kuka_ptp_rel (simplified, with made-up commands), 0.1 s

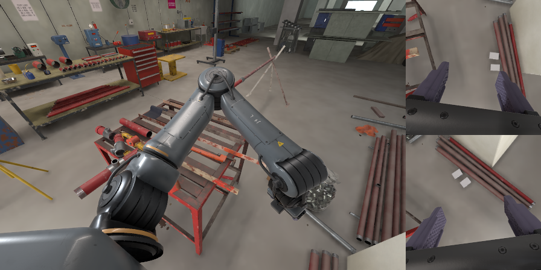R joints 130 45 -125 138 -61 -11 -10, 427 -188 290, 43 7 -90, 15 -99 0, 94. L joints 127 52 -126 128 -76 -12 10, 462 313 282, 38 20 -90, 48 -88 1, 76. Torso joints 529. Base. Head 86 40. Camera 166 85 802, 5 76 -64, 100 -7 0

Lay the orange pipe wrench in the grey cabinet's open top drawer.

R: PTP_REL {A1 0.10, A2 0.04, A3 0.03, A4 0.03, A5 -0.05, A6 0.12, A7 0.01}
L: PTP_REL {A1 -0.72, A2 0.68, A3 -1.34, A4 -2.47, A5 -0.84, A6 -0.49, A7 2.86}
L: GRIP(69.9)
